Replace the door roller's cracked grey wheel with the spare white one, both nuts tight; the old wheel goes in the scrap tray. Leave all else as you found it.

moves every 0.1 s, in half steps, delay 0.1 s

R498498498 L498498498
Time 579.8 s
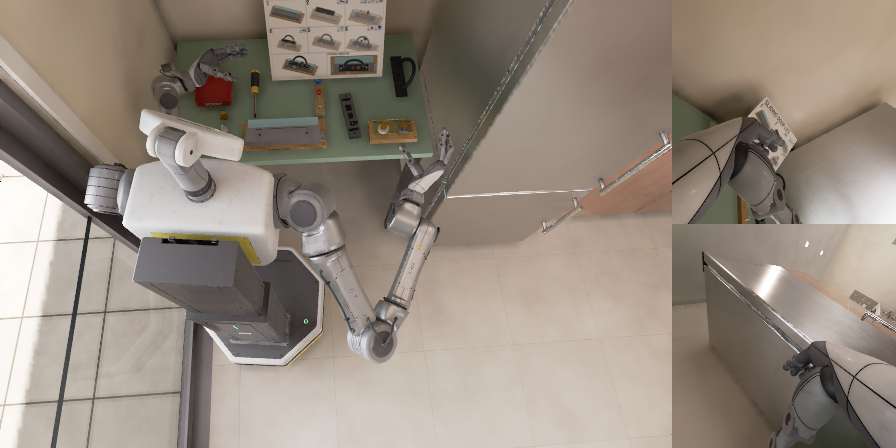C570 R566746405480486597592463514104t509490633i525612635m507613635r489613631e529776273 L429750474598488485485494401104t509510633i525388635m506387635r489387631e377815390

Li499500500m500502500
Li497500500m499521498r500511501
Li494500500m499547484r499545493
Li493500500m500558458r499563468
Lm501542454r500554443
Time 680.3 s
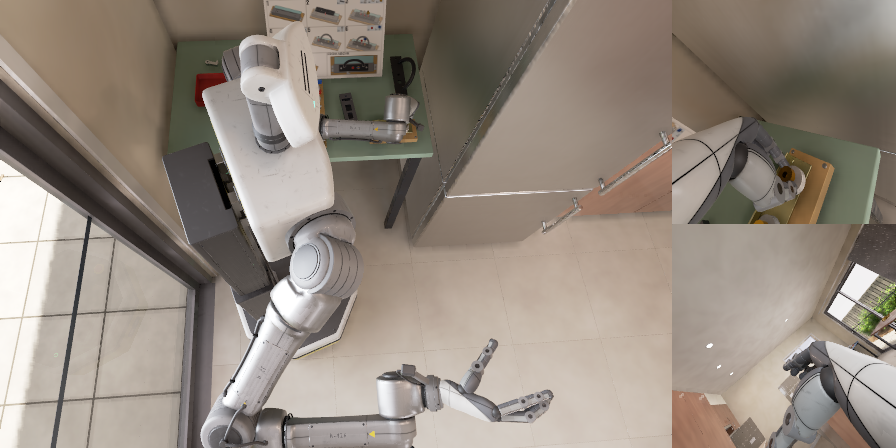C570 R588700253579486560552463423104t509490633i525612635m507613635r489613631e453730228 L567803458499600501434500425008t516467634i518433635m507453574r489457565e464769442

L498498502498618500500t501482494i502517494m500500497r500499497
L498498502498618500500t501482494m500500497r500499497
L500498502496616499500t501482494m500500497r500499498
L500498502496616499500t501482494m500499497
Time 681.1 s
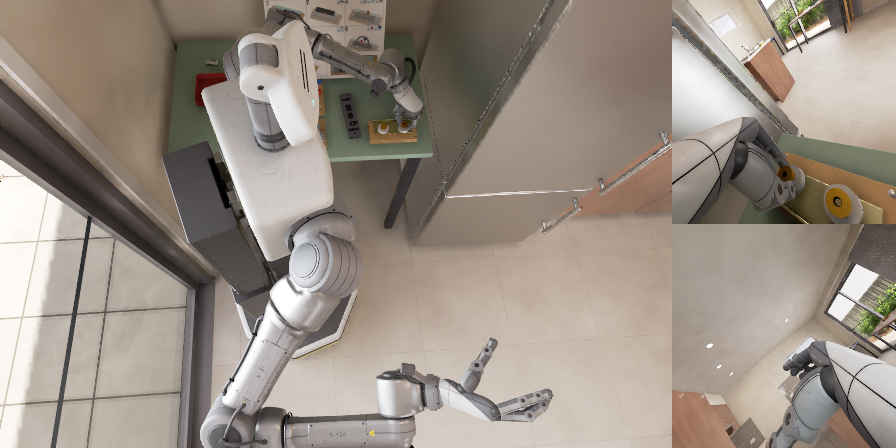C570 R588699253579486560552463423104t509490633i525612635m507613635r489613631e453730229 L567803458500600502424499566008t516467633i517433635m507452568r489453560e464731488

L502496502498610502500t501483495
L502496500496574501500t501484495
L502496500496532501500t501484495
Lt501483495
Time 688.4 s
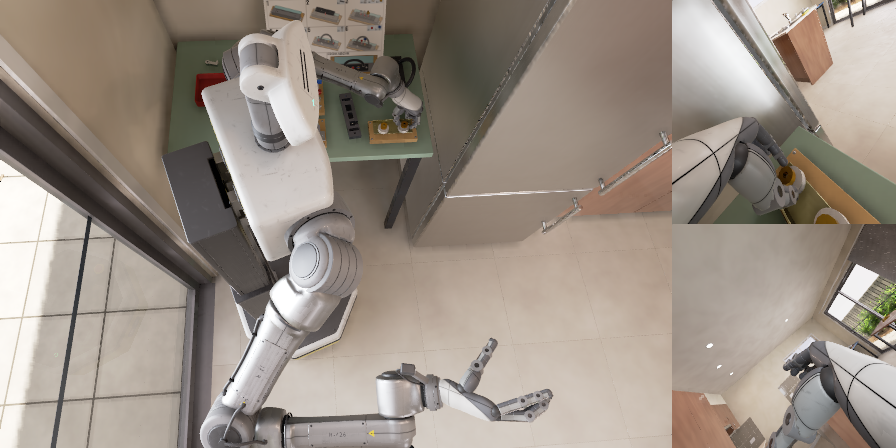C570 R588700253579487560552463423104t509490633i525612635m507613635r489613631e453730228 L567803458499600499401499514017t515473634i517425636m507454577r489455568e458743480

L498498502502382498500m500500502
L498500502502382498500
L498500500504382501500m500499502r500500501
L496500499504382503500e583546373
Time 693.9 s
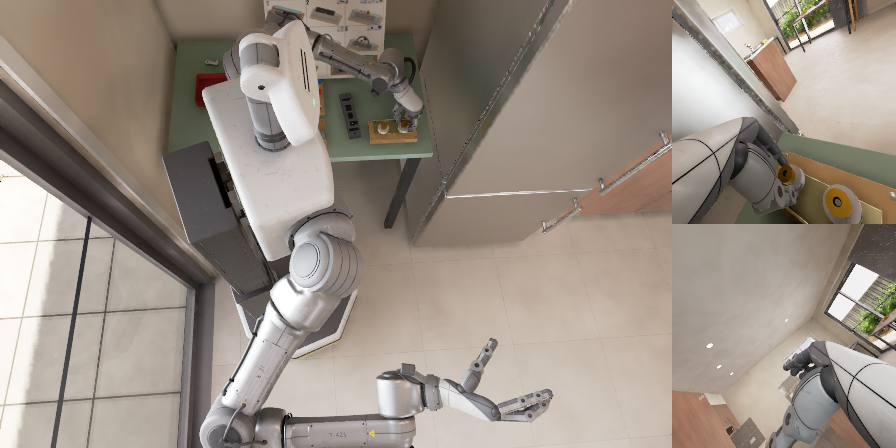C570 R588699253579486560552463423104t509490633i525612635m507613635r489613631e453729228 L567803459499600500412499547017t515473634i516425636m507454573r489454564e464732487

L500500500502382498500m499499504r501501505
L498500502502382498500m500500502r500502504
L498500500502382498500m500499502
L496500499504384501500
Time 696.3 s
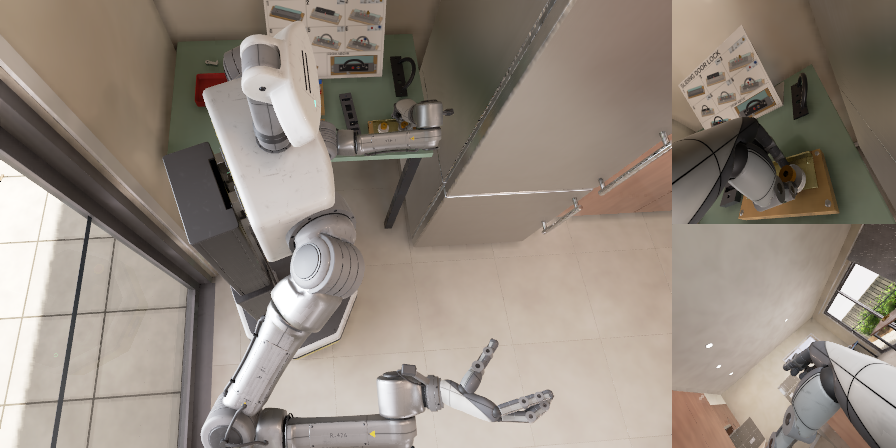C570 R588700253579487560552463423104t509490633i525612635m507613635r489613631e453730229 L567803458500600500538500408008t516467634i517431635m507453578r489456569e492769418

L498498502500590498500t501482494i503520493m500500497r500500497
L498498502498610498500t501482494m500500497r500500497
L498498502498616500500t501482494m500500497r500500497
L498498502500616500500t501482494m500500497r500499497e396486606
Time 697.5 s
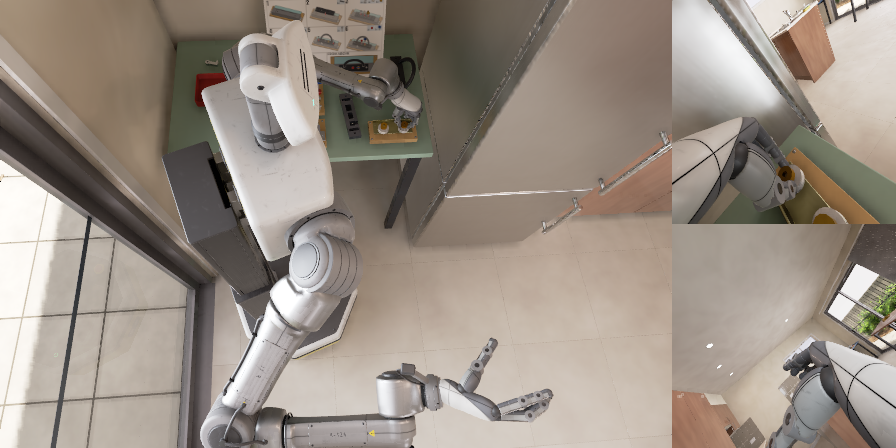C570 R588699253579486560552463423104t509490633i525612635m507613635r489613631e453730229 L567803458500600502409499543008t516467634i517433635m507452568r489454560e460737484

L499500504498610502500t501481494
L500500502498610502500t501482494
L500498502498606502500t501482494
L500498502496570501500t501482494
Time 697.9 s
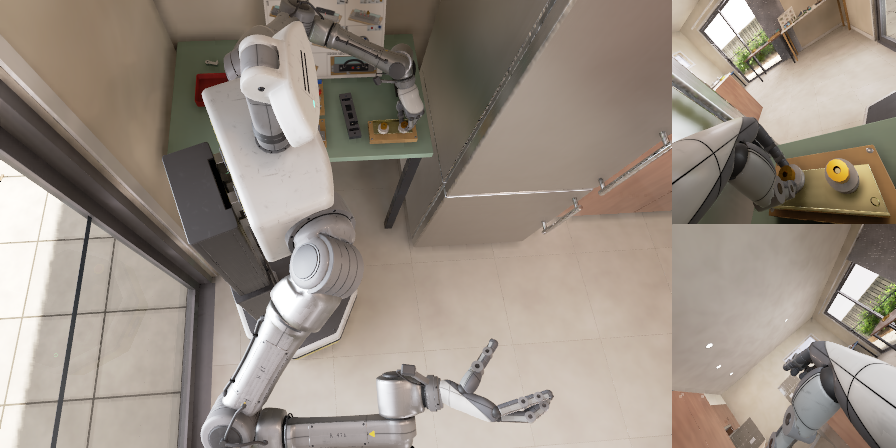C570 R588700253579486560552463423104t509490633i525612635m507613635r489613631e453730229 L567803459501600501466499594008t516466634i517432635m507452568r489454560e479724490

L500498500498528502500t501482494
L498496500500506502500t501482494
Lt501482494
Lt501482494
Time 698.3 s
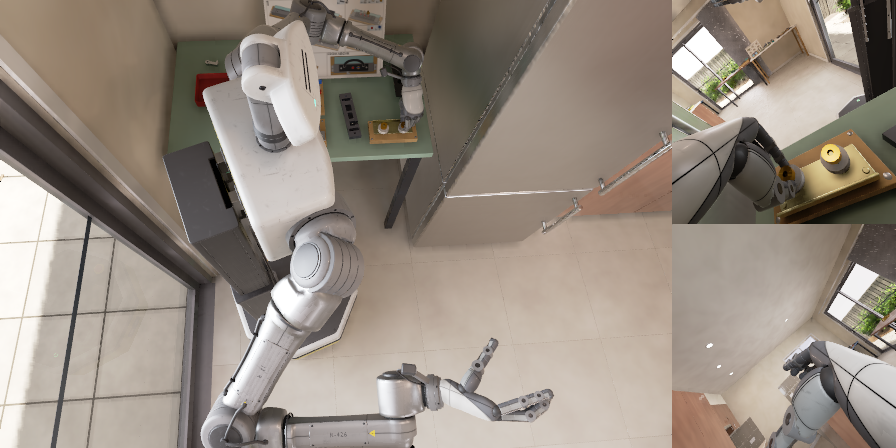C570 R588700253579487560552463423104t509490633i525612635m507613635r489613631e453730228 L566803459501600500478500598008t516466634i517432635m507452568r489454560e482724489

L500498500t501482494
Lt501482494
Lt501482494
Lt500491497i501510497
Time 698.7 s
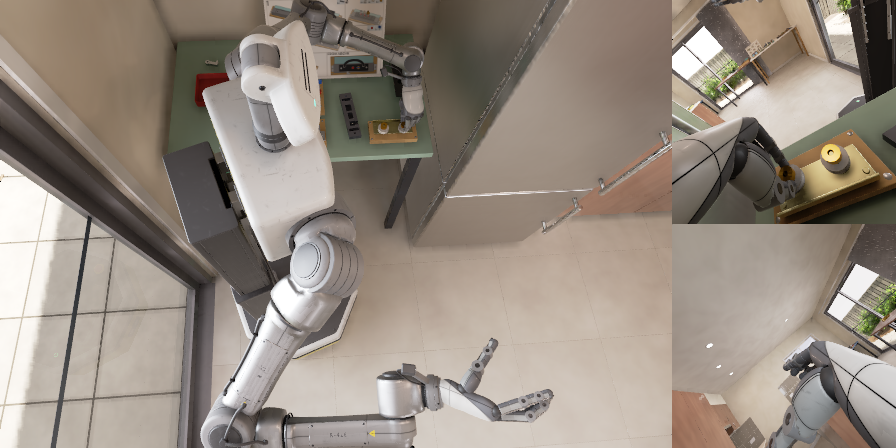C570 R588700253579487560552463423104t509490633i525612635m507613635r489613631e453730228 L567803459500600500478500598008t516466634i517433635m507452568r489454560e483724489

Lt500500499i500501500
Lt500501500i500499500
hold
L498498500500474500500t500501500i500499499
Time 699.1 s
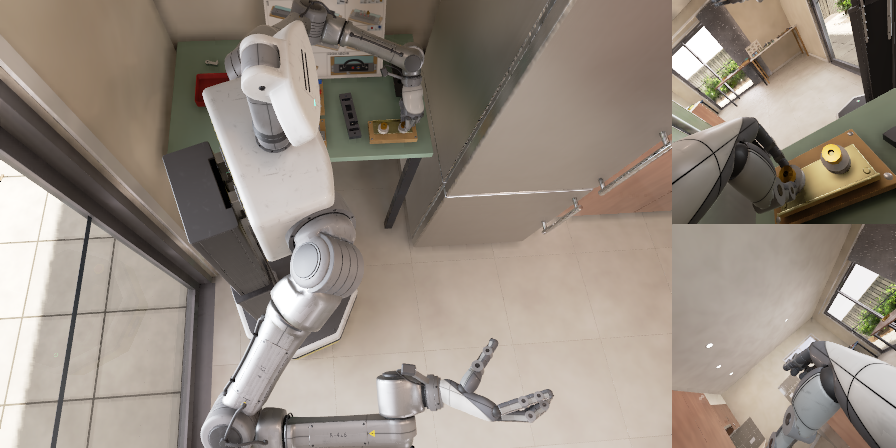C570 R588700253579487560552463423104t509490633i525612635m507613635r489613631e453730229 L567803459500600500478500598011t515468634i517431636m507452568r489454560e483724489

L498500502502430500500i500499500
L496502501502398500500t499504500i500496500e409516508
L494500499500390498500i500496500e400558480
L495498495499388496500t500502500e400596448
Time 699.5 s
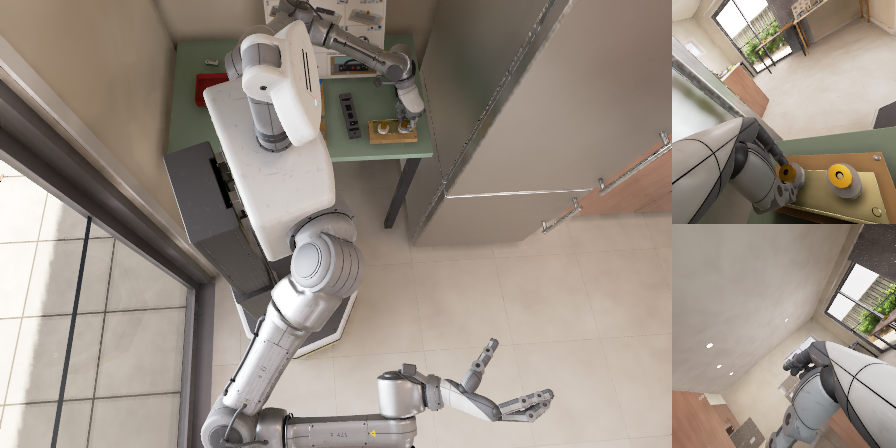C570 R588700253579486560552463423104t509490633i525612635m507613635r489613631e453729228 L567803459498600501432498573014t515471634i517428635m507452568r489454560e473725491

L497498495499386496500m500500501r500500501
L500498498501384496500m500501506r500502505
L500498500503384496500t500501500m500502508r500503507
L498500500502382498500t500501501m500502508r500503507
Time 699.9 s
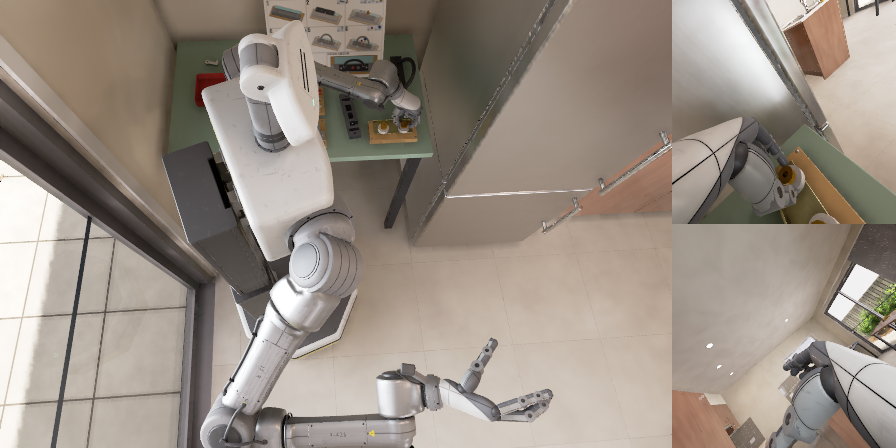C570 R588700253579487560552463423104t509490633i525612635m507613635r489613631e453730229 L567803458499600499400499491016t515472633i517426635m507453573r489456564e455753469

L496500499502382498500m500500506r500501506
L496500499504382501500
L498500500504382501500r500499503
L498500500504382503500m499500502e594532385
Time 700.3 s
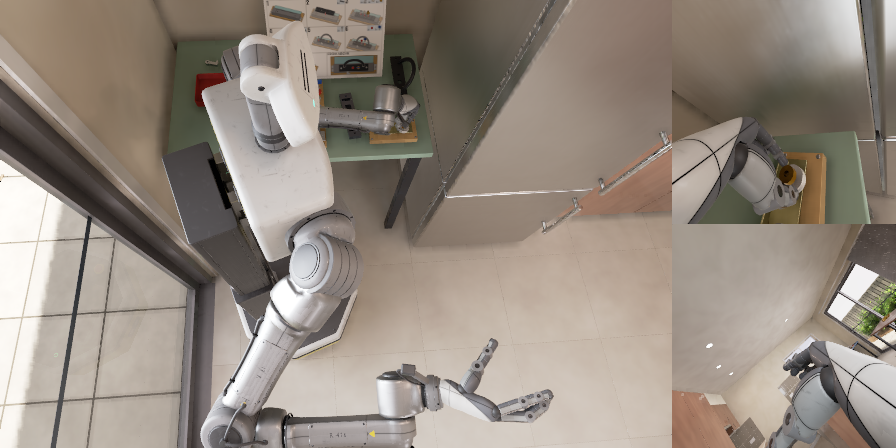C570 R588700253579487560552463423104t509490633i525612635m507613635r489613631e453730229 L567803459501600498432499426017t515473634i517425635m507453578r489457570e460768447

L498502498502382502500e603512409
L498500500502382502500
L498498500502384502500
L496498497504406503500
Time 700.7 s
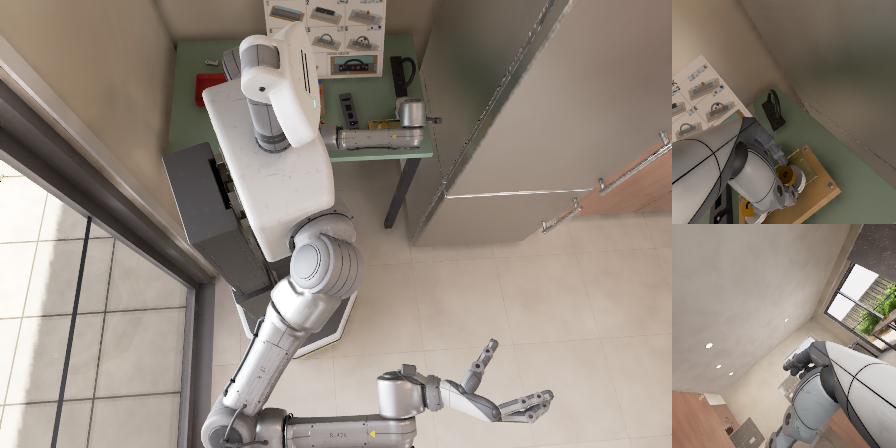C570 R588700253579487560552463423104t509490633i525612635m507613635r489613631e453730229 L567803459501600499520498402017t515473634i517425635m506454580r489456571e486771421

L497500495504448503500
L496500499
L496498501500498502500
hold
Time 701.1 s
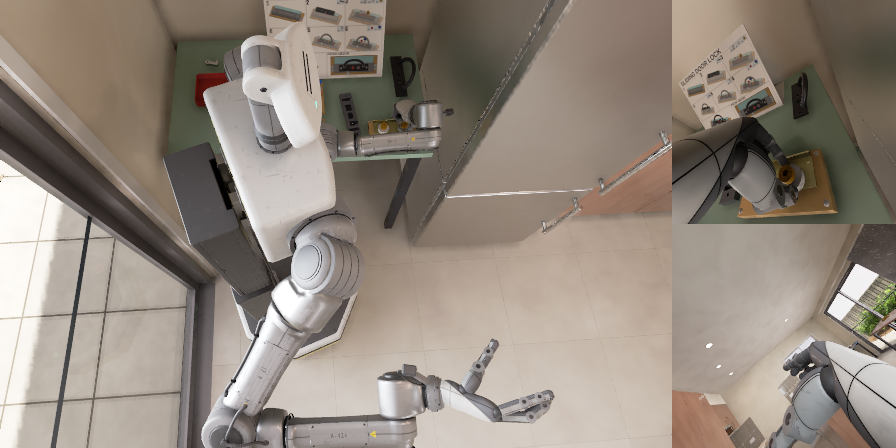C570 R588700253579486560552463423104t509490633i525612635m507613635r489613631e453730229 L567803458500600500542500409017t515473634i517425635m506453580r489456571e493769417

hold
Lt500496500i499502500
L498500502t501494500i499504500
L498500502i500504500
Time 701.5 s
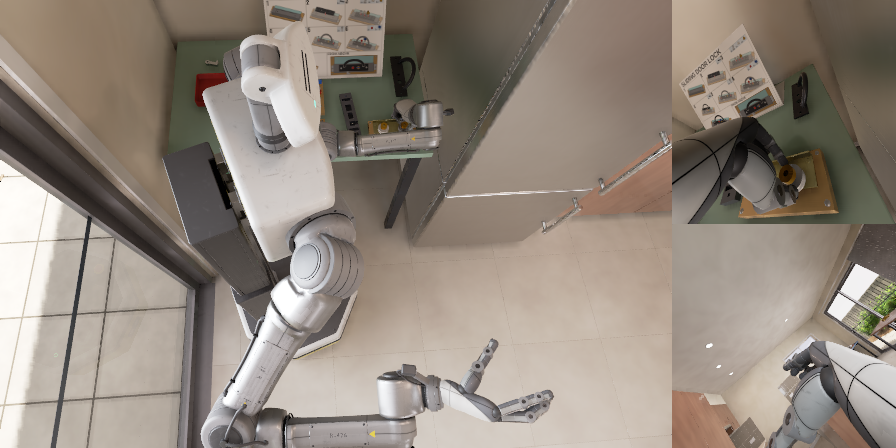C570 R588700253579487560552463423104t509490633i525612635m507613635r489613631e453730229 L567803458500600500542500409015t515471634i516426635m506454580r489456571e494769417

Lt501495500i500505500
Lt500500499i500505500
L498498502500502500500t500501500i500503500
Lt501492498i501507498m500499499r500500499
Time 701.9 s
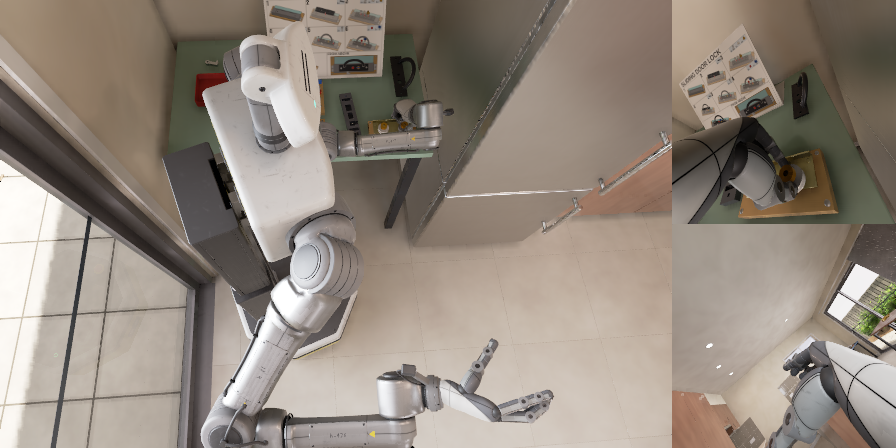C570 R588700253579486560552463423104t509490633i525612635m507613635r489613631e453730229 L567803458500600500541500409011t515469634i516430636m506454580r489456571e493769417

L498500500500508500500t502483496i502513496m500500497r500500497
L498500502500546500500t502477493i503519493m500500496
L498498502500588498500t502479493r500500497
L497498504500612498500t502480493i503519493m500500497r500500497e389516578
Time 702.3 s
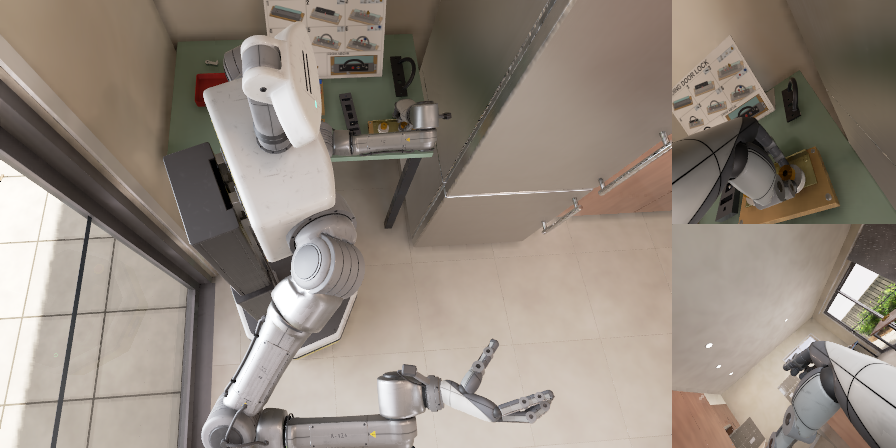C570 R588700253579486560552463423104t509490633i525612635m507613635r489613631e453730229 L567803458499600500520500402007t516466634i517431635m506453577r489456569e490770419

L497498504498616500500t502480493m500500497r500500497e388500604
L497498504498616500500t502480493i503518494m500500497r500500497
L498498502498616498500t502480493m500500497r500499497e403466621
L498498502498616498500t502479493m500500497r500499497
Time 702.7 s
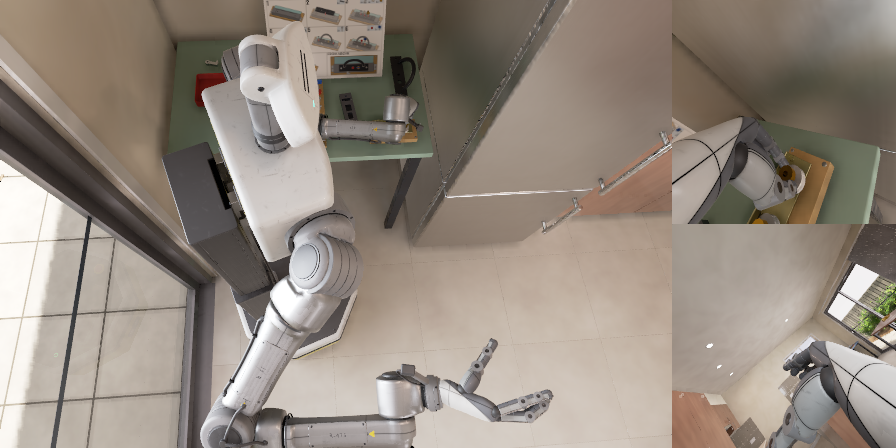C570 R588700253579486560552463423104t509490633i525612635m507613635r489613631e453730228 L567803458499600501433500425007t516466634i517432635m507453573r489456564e463769444

L500498502498616500500t502479493m500500497r500499497
L500498502496616499500t502480494m500500497r500499497
L500500500496616499500t502479493m500499497e488384646
L500500500496616499500t502479493r500499499
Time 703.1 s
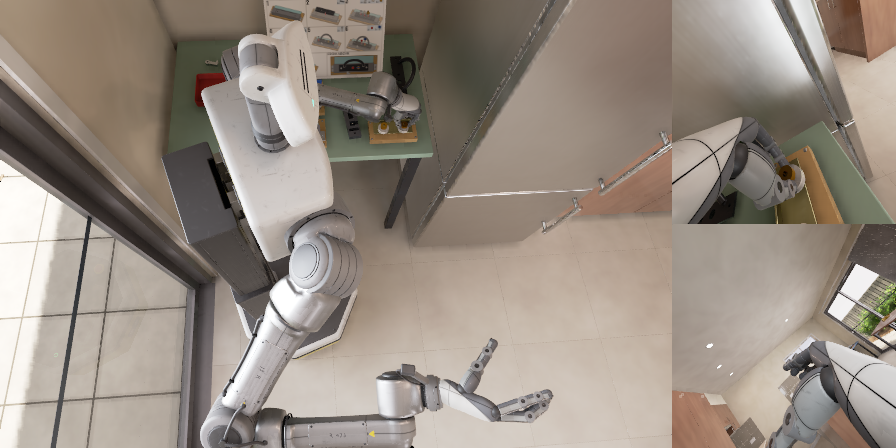C570 R588700253579486560552463423104t509490633i525612635m507613635r489613631e453730228 L567803458499600502401499489007t516466634i517432635m507453569r489454561e456757464

L500500502496616501500t502479493m500499499
L499500504496612501500t502479493e578374587
L499500504498610502500t502479493
L500500502498612502500t502479493
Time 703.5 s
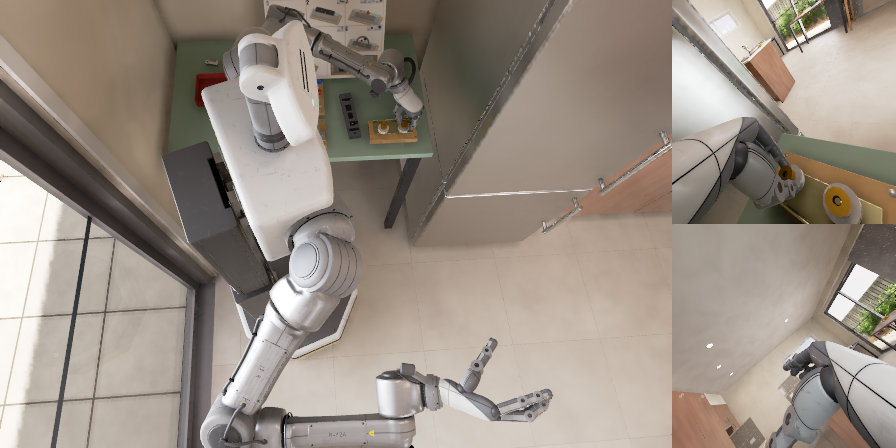C570 R588700253579486560552463423104t509490633i525612635m507613635r489613631e453730229 L566803459500600502424499565007t516466634i517432635m507452568r489454560e465730489

L500500502496610501500t502480493
L500498500496574501500t502480493
L500498500498532502500t502480493
Lt502480493
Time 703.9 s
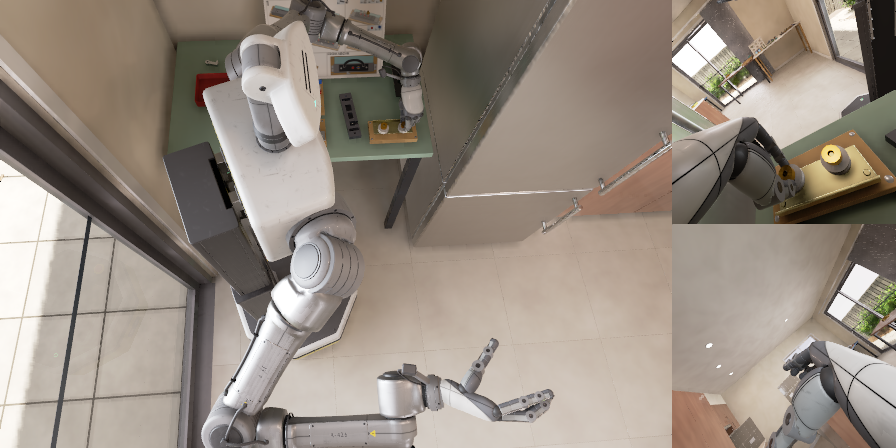C570 R588700253579487560552463423104t509490633i525612635m507613635r489613631e453730229 L567803459501600500477500597007t516465634i517432635m507452568r489454560e483723490

Lt502480493
Lt502482495i502516495
L500498498t501489497i501510497m500499499r500499499
Lt501491498i500507498
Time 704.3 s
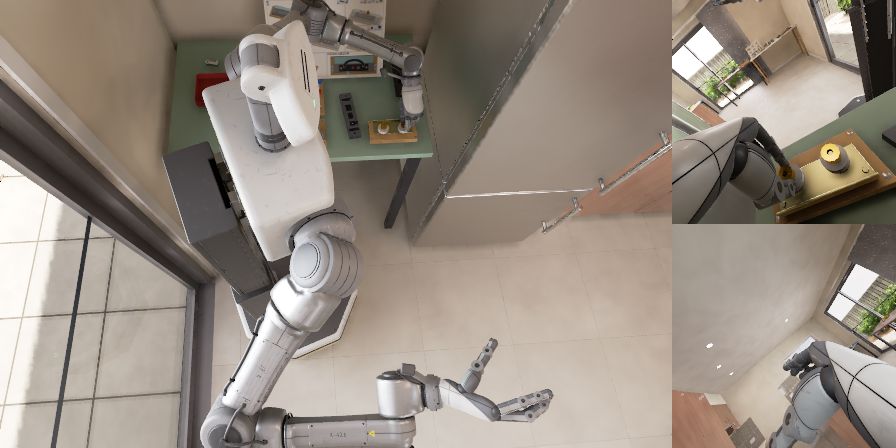C570 R588700253579487560552463423104t509490633i525612635m507613635r489613631e453730229 L566803459500600500478500597008t516466634i517432635m507452568r489454560e483723490

L501498496t501488497i500509498
Lt501486496i501511497
Lt502483495i502513496m500500501
Lt502481494i502515495
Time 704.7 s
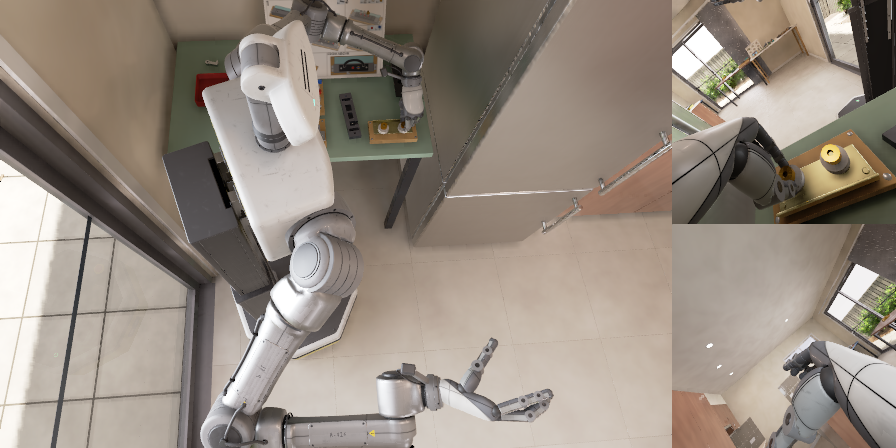C570 R588700253579487560552463423104t509490633i525612635m507613635r489613631e453730229 L566803459500600500478500597009t516466634i517432635m507451567r489453560e483723490

Lt502479493i503517494
Lt501488497i501509498
Lt500499500i500501500m500500499
Lt500501500i500499500
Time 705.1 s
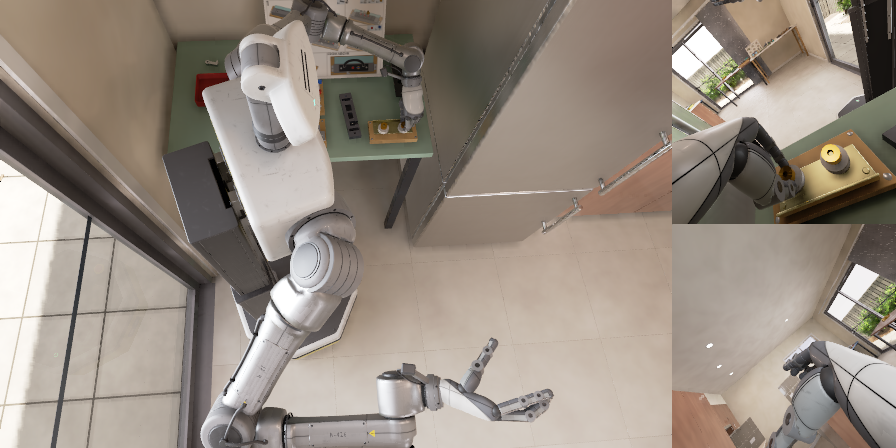C570 R588700253579487560552463423104t509490633i525612635m507613635r489613631e453730229 L566803459500600500478500597009t516467635i517432635m507451568r489453560e483723490

Li500499500
L502500498500478500500t500500499i500499500
L500500500502434500500t500500499i500498500
L496500501502400500500t500503500i500495500e411518509
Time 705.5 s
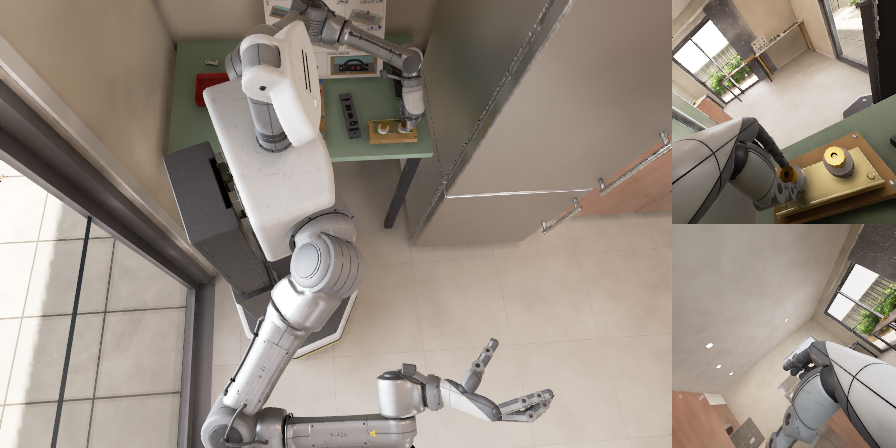C570 R588700253579487560552463423104t509490633i525612635m507613635r489613631e453730228 L567804459499600501458499591012t515469634i517430635m507451567r489453560e479723491

L494498497500390498500t499506500i500494500m500500502r500502505e394562481
L497498495499390496500m500502508e398600447
L499498496501386496500t500502500i500498500m500501507r500503507
L500498498501384496500t500499500i500501500m500500506r500502507
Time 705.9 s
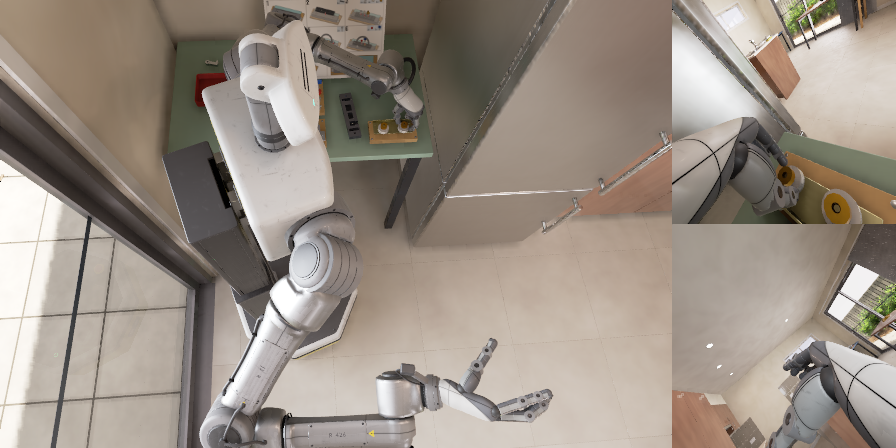C570 R588699253579486560552463423104t509490633i525612635m507613635r489613631e453729228 L567803458498600500410499544020t514474634i517425635m507453572r489455564e463734487

L500498500503382496500m500500507
L498498502504382499500r500500504
L498500502504382499500m500501504
L498500502504382499500
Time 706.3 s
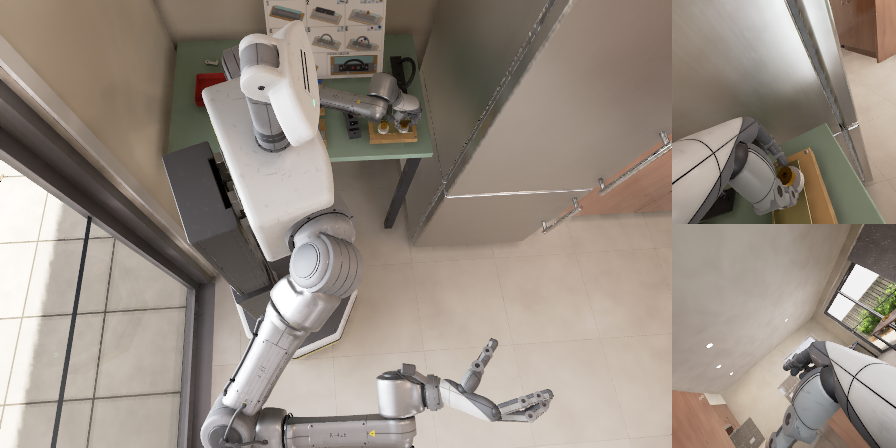C570 R588700253579487560552463423104t509490633i525612635m507613635r489613631e453730229 L567803458500600499408499462018t515473634i517425635m507453579r489457571e456758462

L498500500504382501500m500500501
L498500498502384502500e592536384
L498500498502384502500e599512420
L498498500504384503500e608496432
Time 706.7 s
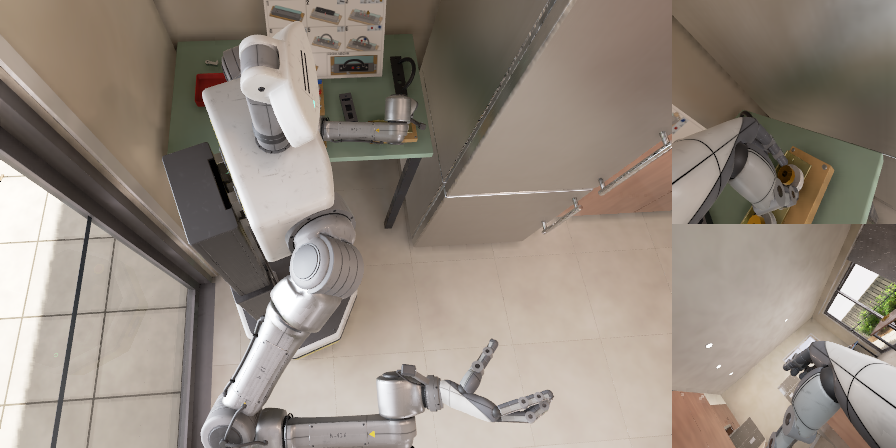C570 R588700253579487560552463423104t509490633i525612635m507613635r489613631e453730229 L567803458501600498467499406017t515473634i517426635m507453580r489456571e469771434

L498498502504384503500
L498498500502400502500
L497498495502444502500
L496498497
